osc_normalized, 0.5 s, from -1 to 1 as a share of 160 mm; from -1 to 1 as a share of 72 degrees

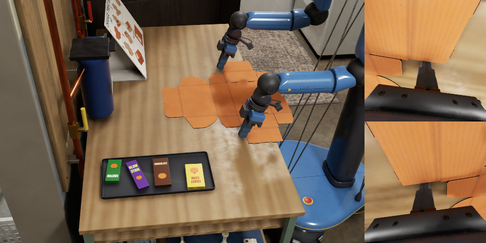R 463 -228 795, 28 0 -96, 1 100 0, 0. L 465 222 795, 28 0 -96, 1 100 0, 0. Base. Camera 830 1336 1822, -10 -76 -65, -99 12 1

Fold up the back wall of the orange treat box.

[0.129, -0.027, 0.197, 0.068, 0.053, -0.152, -0.13, -0.079, -0.154, 0.148, -0.002, -0.040, 0.006, 0.97, 0.000, 0.000, 0.000]
